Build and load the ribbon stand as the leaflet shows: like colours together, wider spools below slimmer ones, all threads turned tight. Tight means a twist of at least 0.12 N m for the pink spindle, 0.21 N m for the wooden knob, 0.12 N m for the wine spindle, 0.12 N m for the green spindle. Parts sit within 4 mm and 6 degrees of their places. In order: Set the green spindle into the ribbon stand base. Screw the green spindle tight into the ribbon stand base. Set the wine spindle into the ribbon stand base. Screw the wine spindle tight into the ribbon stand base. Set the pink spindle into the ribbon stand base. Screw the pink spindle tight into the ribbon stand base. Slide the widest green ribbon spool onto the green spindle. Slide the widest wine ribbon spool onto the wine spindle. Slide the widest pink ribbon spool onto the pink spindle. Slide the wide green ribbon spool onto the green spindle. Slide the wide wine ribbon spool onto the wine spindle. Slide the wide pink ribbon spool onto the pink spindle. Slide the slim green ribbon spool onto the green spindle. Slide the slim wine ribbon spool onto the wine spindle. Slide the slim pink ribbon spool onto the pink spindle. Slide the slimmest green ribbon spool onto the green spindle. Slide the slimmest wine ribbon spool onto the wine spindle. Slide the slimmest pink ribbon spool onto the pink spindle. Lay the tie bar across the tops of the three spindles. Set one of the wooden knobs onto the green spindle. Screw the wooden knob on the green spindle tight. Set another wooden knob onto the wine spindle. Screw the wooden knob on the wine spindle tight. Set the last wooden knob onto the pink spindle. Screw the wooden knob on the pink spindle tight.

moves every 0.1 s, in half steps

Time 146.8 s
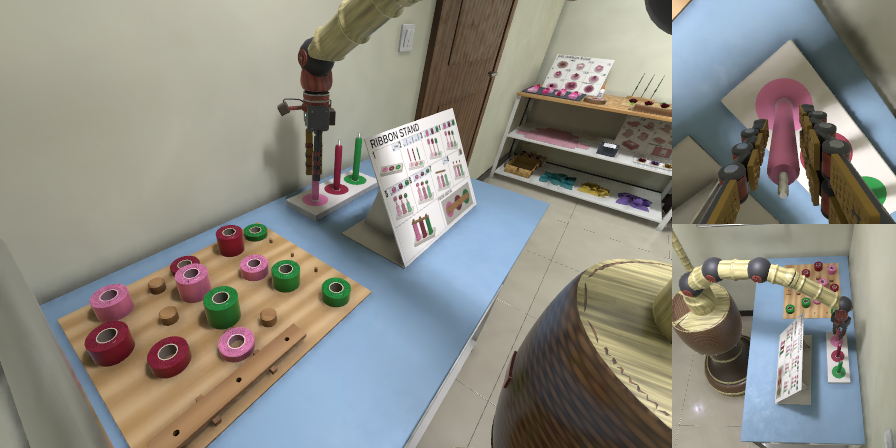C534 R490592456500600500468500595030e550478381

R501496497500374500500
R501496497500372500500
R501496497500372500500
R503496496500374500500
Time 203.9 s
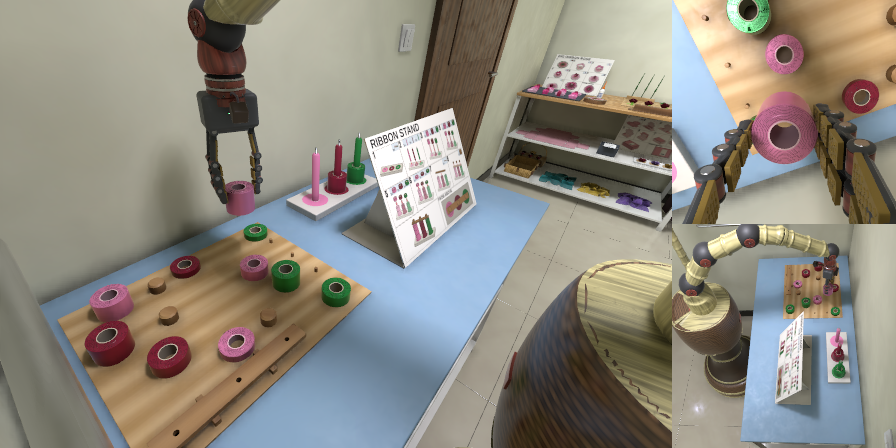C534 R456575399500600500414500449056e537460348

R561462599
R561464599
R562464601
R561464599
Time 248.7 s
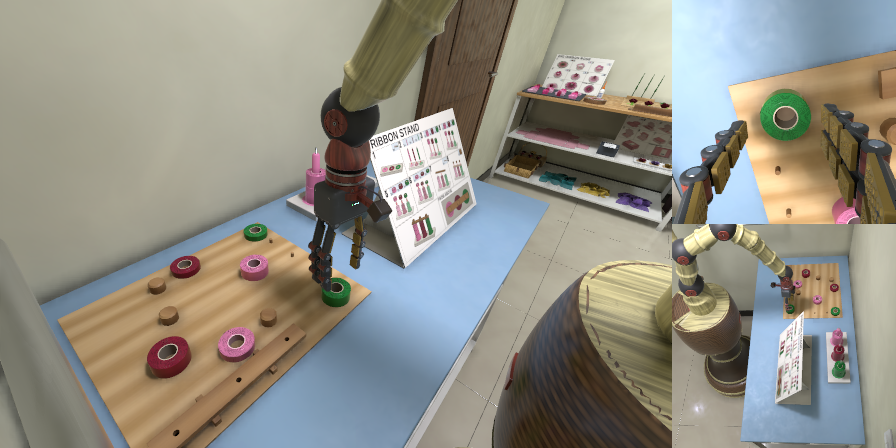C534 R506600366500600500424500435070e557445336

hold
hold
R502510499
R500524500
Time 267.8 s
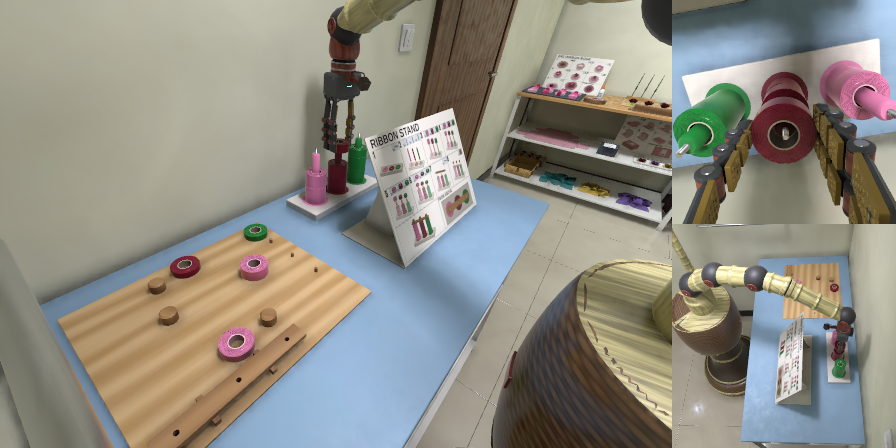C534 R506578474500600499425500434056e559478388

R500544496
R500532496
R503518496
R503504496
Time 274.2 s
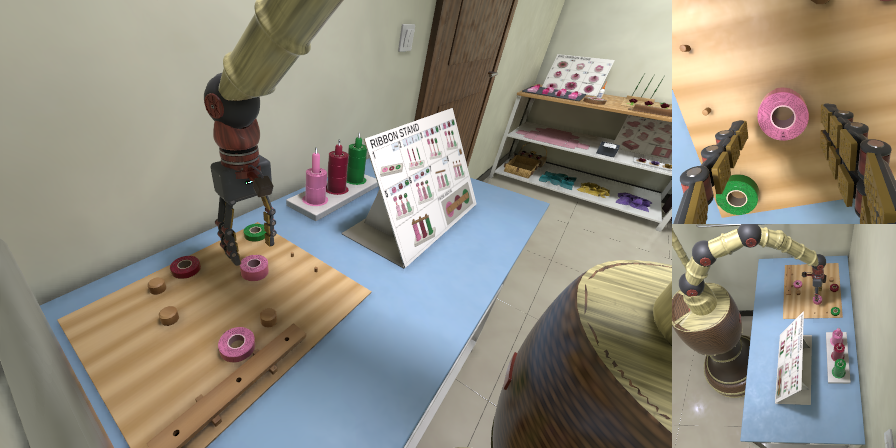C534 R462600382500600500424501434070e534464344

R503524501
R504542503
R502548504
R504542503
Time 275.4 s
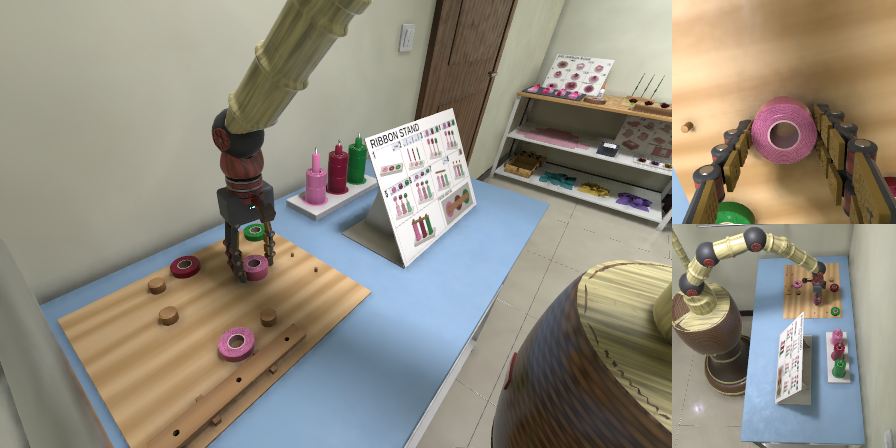C534 R462613382500600500424500435057e530472346

hold
R503480501502500499490
R504458503
R508426514
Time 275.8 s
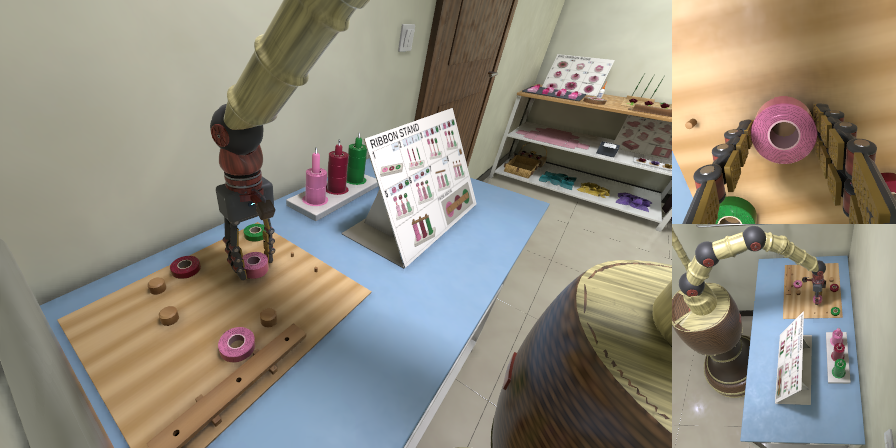C534 R462610382500600501424500435056e531470345

R515406531
R522402552
R528412567
R532426578
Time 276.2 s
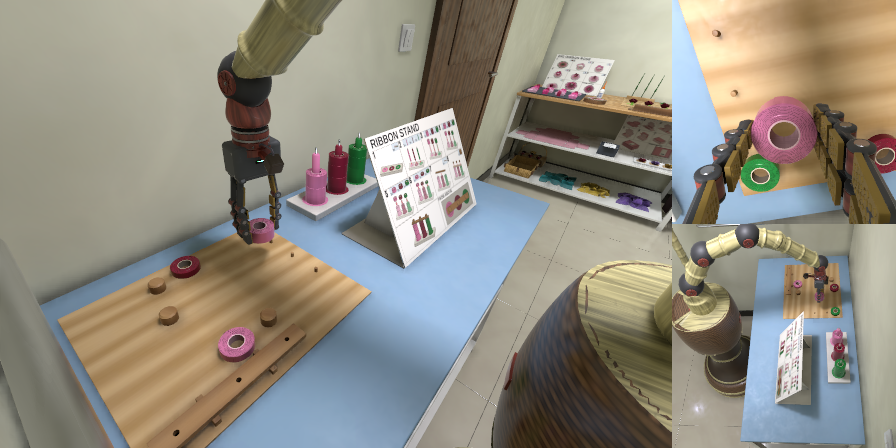C534 R466592391500600500424500435056e539460347

R533432585
R536438590
R538444591500500500500
R538448593
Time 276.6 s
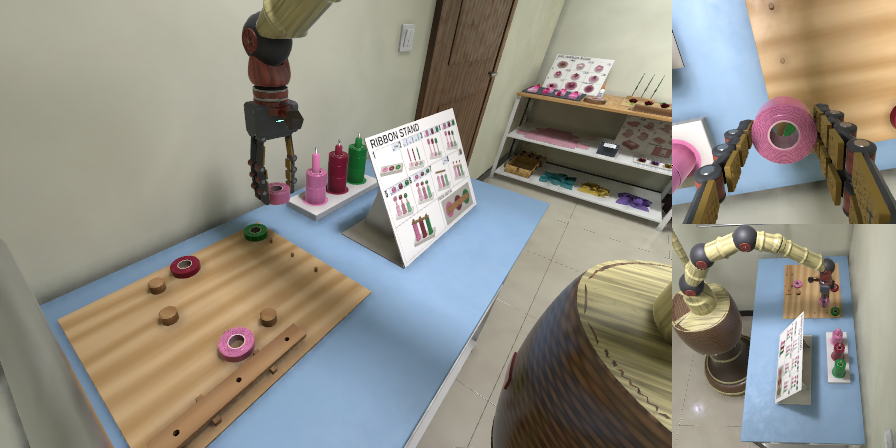C534 R472580409500600500424500435056e545457354

R538452595
R538452595
R538452595
R538452595
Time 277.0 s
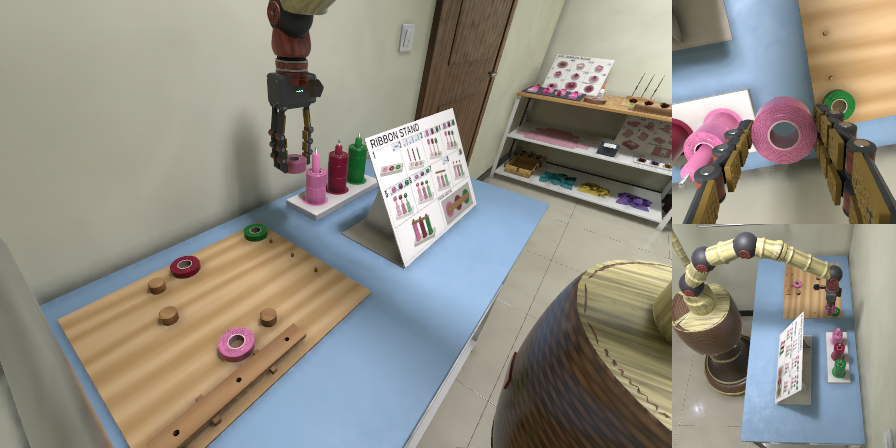C534 R480570429500600500424500435056e550457363

R539454593
R538460591
R535468585
R530486572
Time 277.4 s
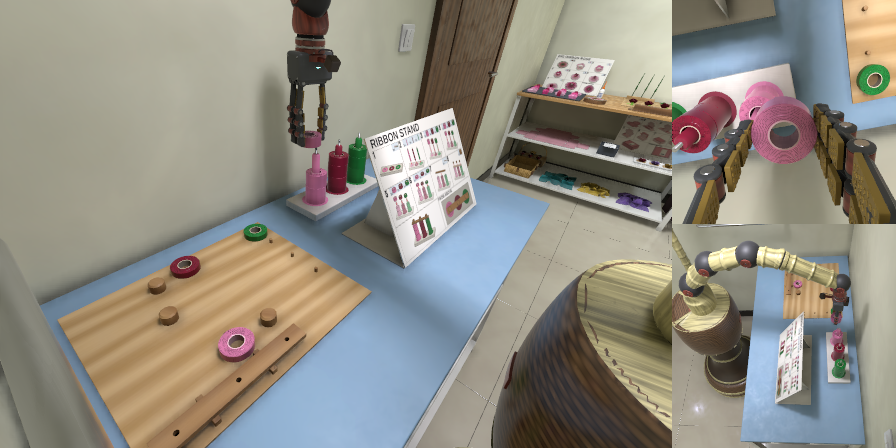C534 R487563446500600500424500435056e553461372

R523504554
R514516529
R506514511
hold
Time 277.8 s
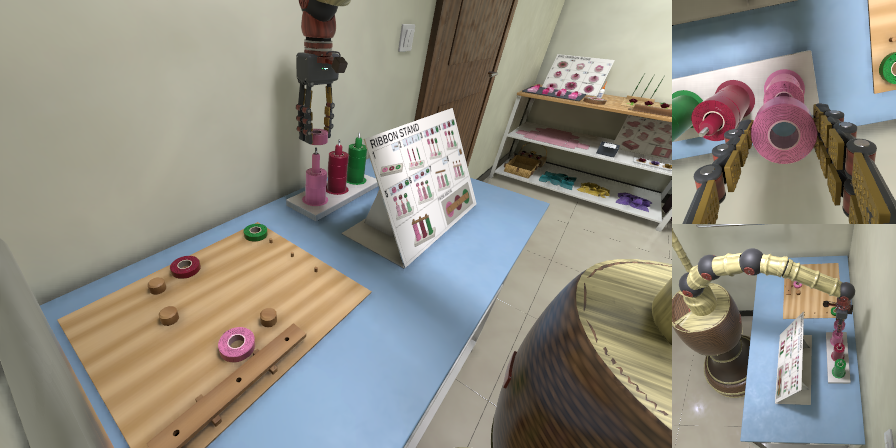C534 R491565456500600500424500435056e554466376

hold
R501496497
hold
hold
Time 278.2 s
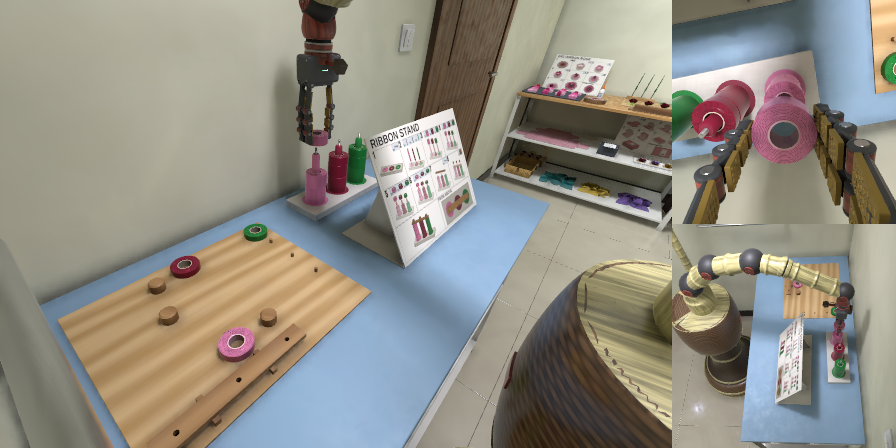C534 R491566456500600500424500435056e554466377

hold
R499494494
hold
hold
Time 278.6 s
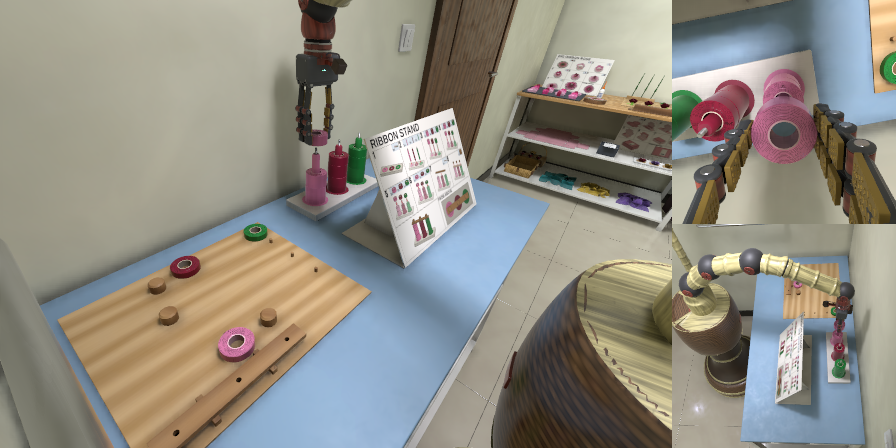C534 R490566456500600500424500435056e554466376

R502496495
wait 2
R501508497
R501522497
R501536497
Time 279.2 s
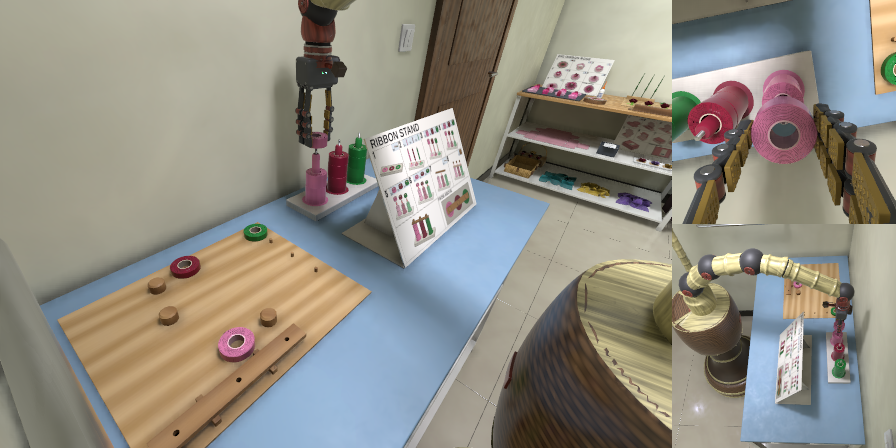C534 R490568455500600500424500435056e553467377

R501540497
R503548496
R503552496
R503550496
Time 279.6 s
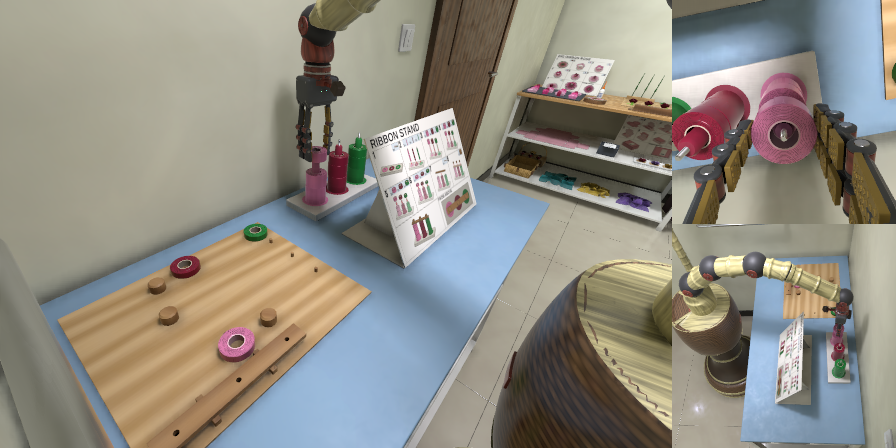C534 R490578456500600500424500435056e552471378

R501544497
R501532497
R501518497
R503504496
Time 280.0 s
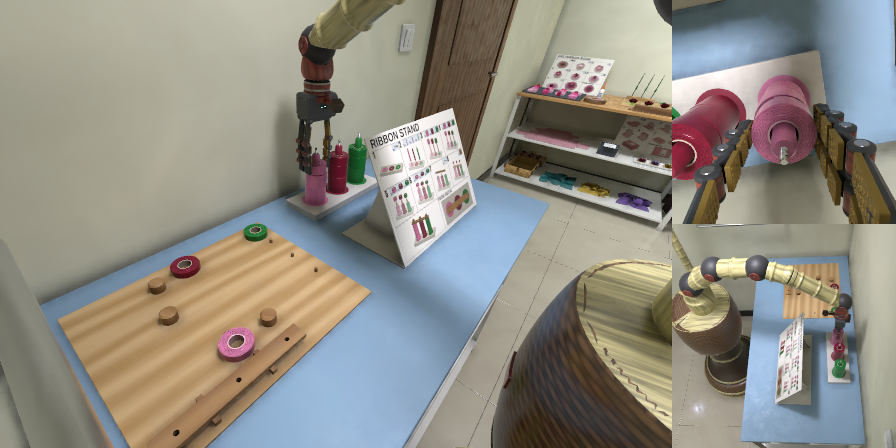C534 R490586456500600500424500435056e551475380

hold
R503498496
hold
R501498497500500500514
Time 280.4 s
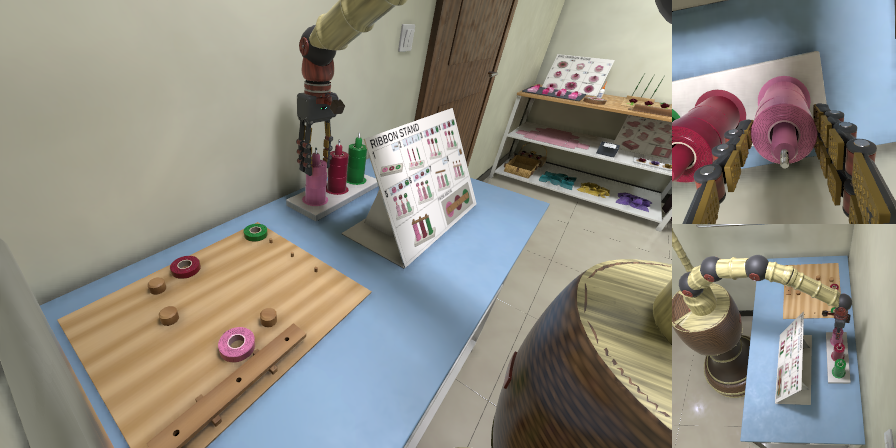C534 R490586456500600500424500435056e551475380

hold
hold
hold
hold
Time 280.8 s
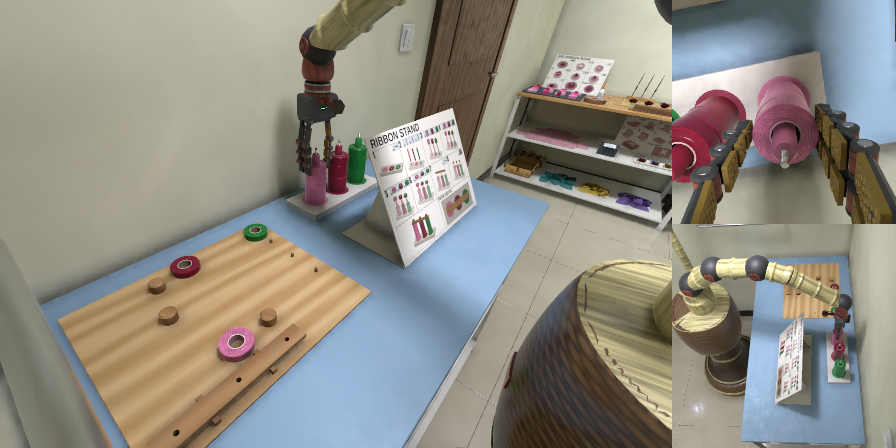C534 R491586456500600500424500435063e551475380

hold
hold
hold
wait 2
R501476497
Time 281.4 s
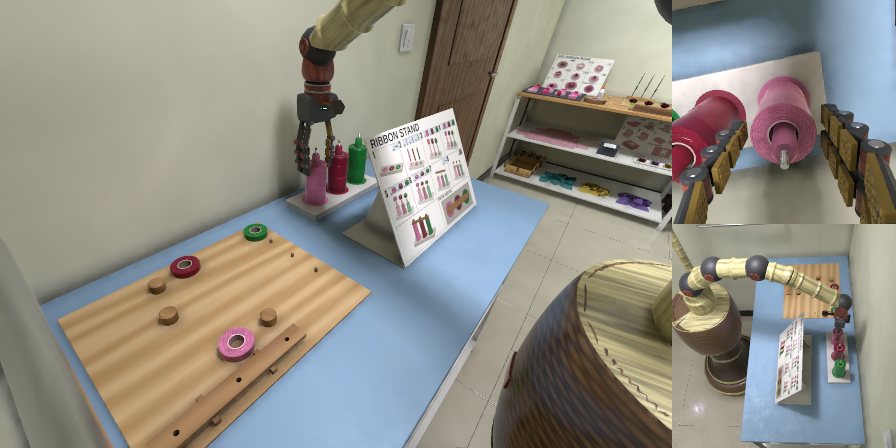C534 R491586456500600500424500435070e551475380

R501452497
R499418498
R499402494
R489406483
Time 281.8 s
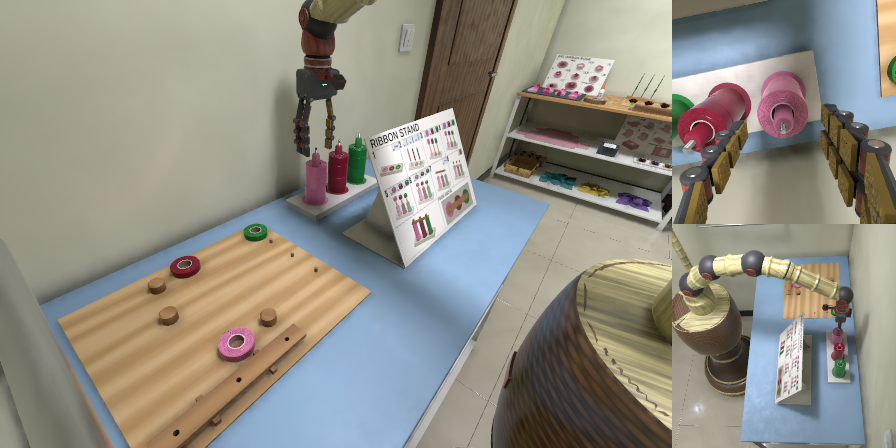C534 R490570455499600500424500435070e553468377

R476430468
R455470447
R439502431499498498500
R434532422
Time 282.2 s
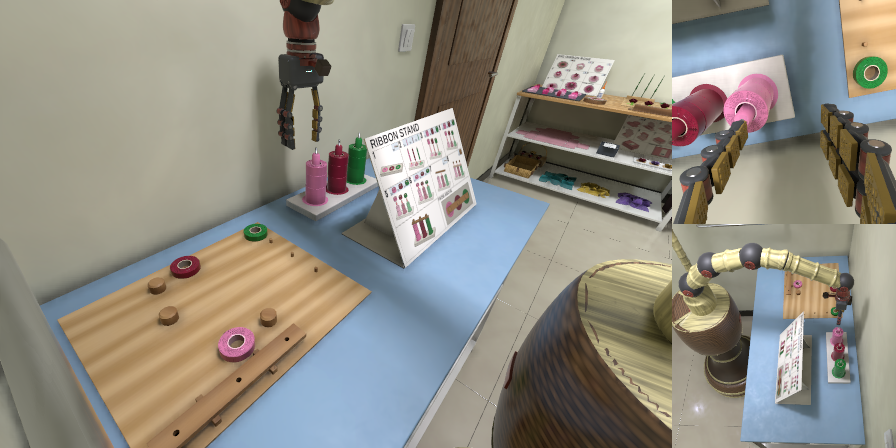C534 R480566444500600500424500434070e550464372

R436548421
R439556422
R441560425
R441564430501498502500
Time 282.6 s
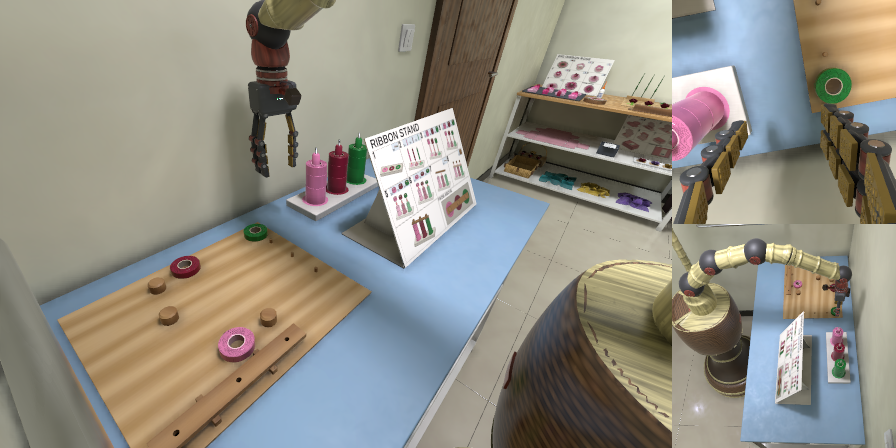C534 R467579429501600500424501435070e542468366

R445570432
R450574438
R458574448
R471568464
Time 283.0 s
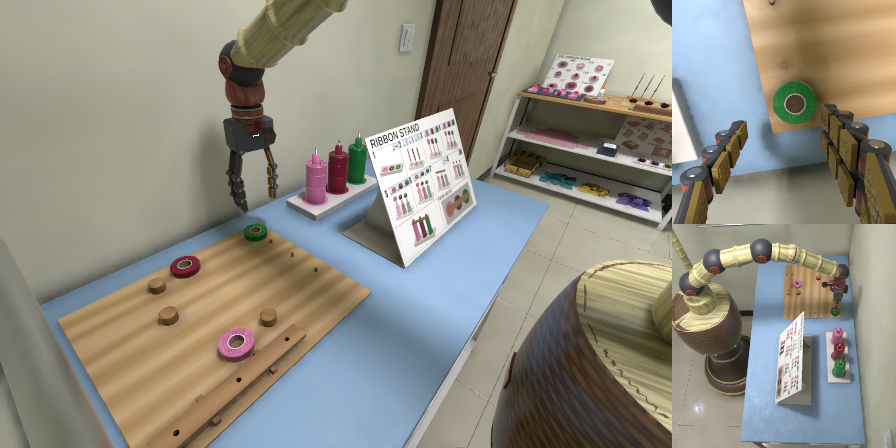C534 R457594418501600500425501434070e533476362

R483558477
R496542489
R500524496
R503508501
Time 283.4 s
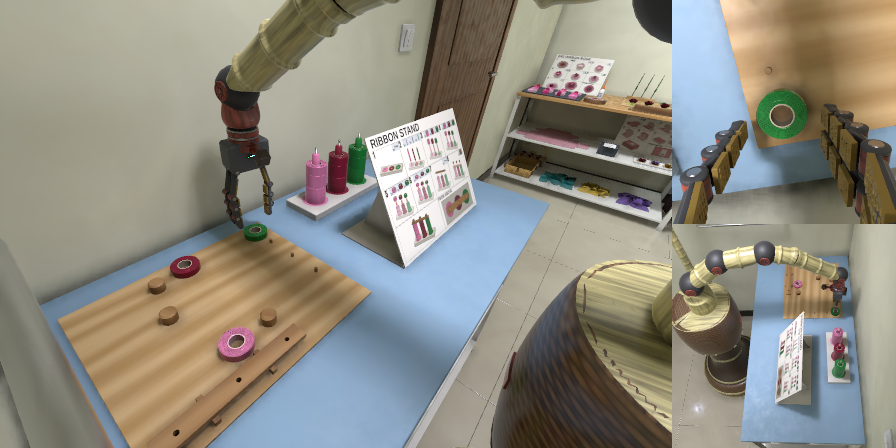C534 R455603415500600500425501434070e530482361

R503500501
hold
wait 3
R504496503
hold
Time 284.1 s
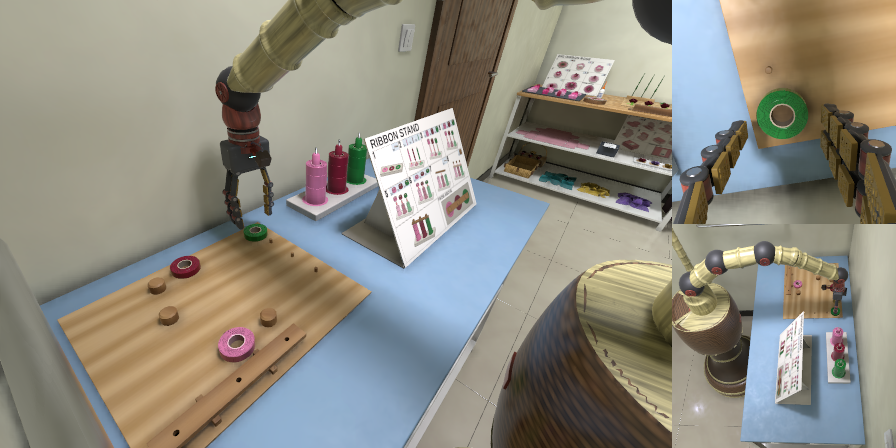C534 R455603416500600500425500434070e530482362

hold
hold
R504506500
R504518500
R506534499
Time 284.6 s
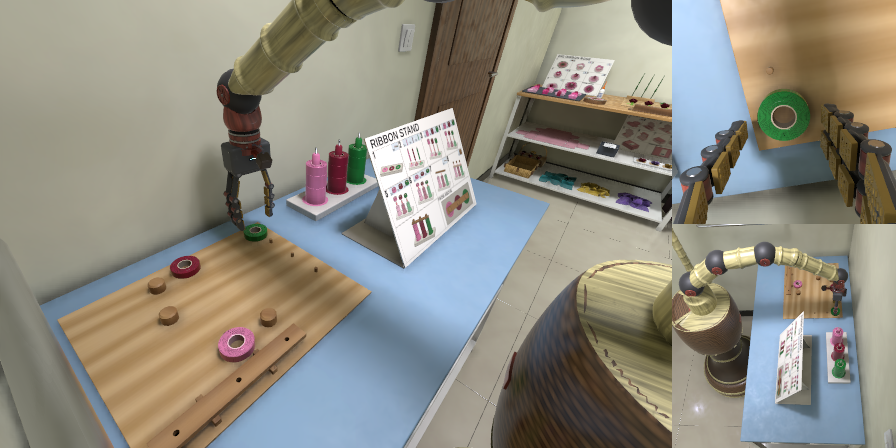C534 R455605416500600500425500434070e530484362

R504538500
R504534500
R503520501500500500478
R504510498
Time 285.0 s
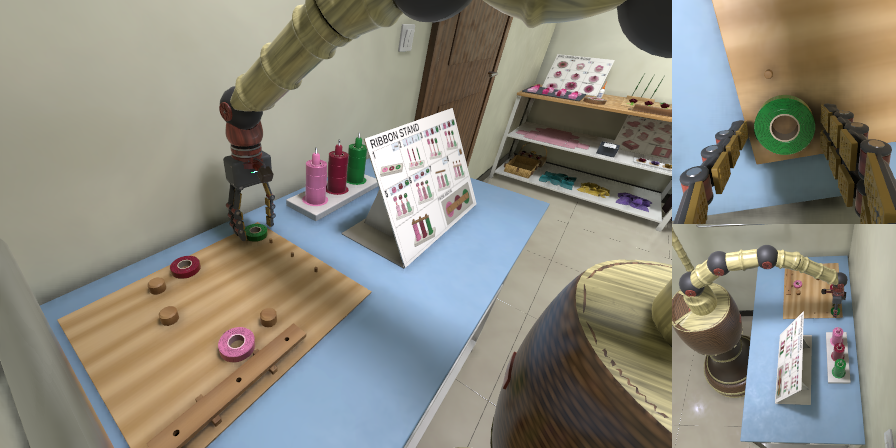C534 R455612416500600500425500434070e529488363

R504506498
hold
hold
hold
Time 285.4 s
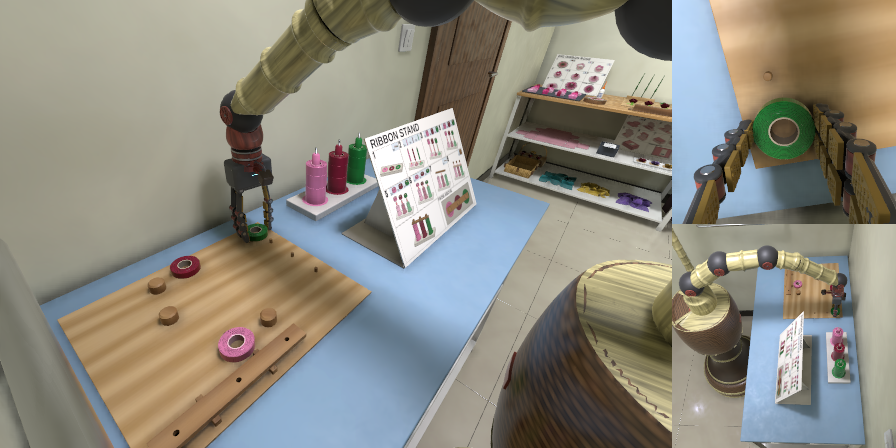C534 R455613416501600500425500434056e529489363

hold
hold
R503478501501500502490
R503454501
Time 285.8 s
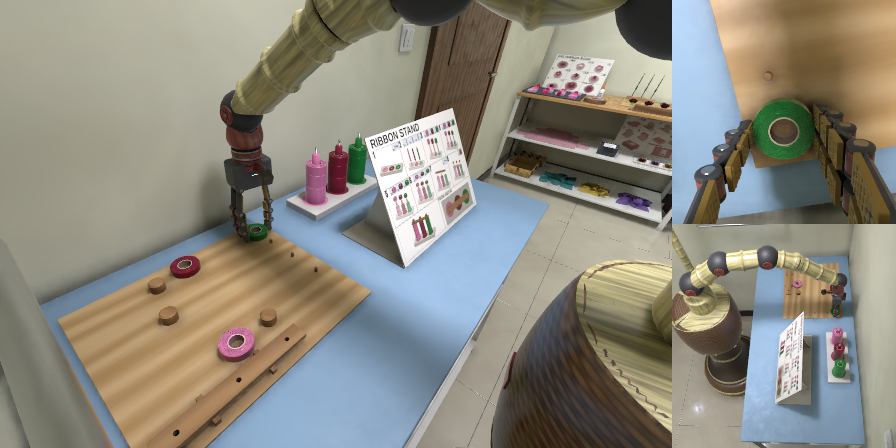C534 R455613416500600500425500434055e529488363

R503420501
R504398500
R509388509
R520390519
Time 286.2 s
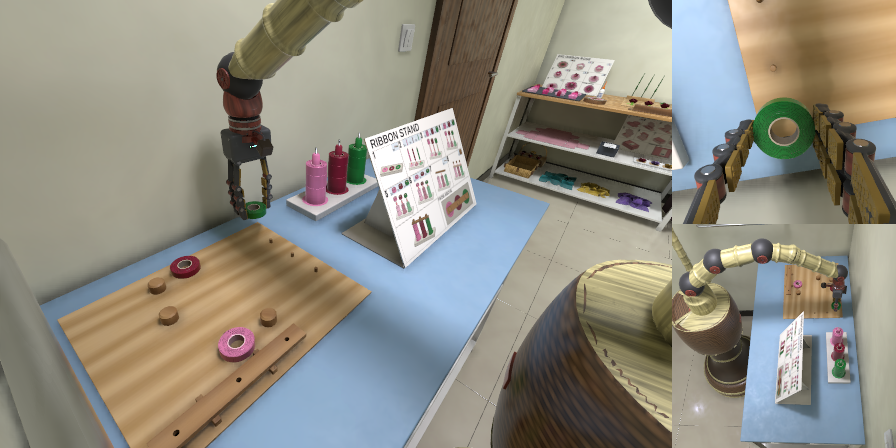C534 R456594417499600501425500434055e533476361

R535402538
R549414555497500499500
R561428569
R564436575
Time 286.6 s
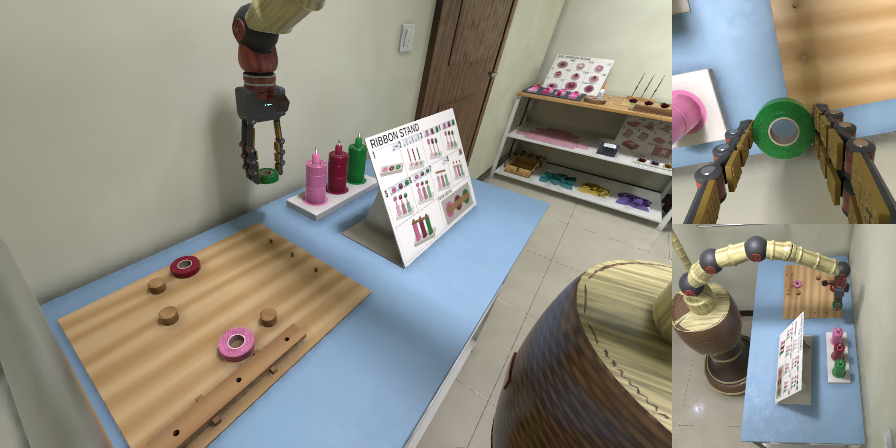C534 R465577427499600500425499434055e540468364

R566444575
R569452576
R571458580
R572460581
